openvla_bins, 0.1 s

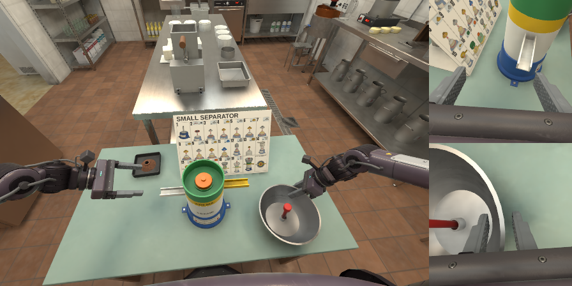R 318 199 692, -47 56 68, 48 -49 73, 30. L -251 120 560, 82 15 56, 30 71 -63, 90. Base. Camera 720, 0 -66 -75

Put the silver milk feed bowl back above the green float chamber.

128 128 128 128 128 128 0 119 128 131 129 125 122 208 128 128 128
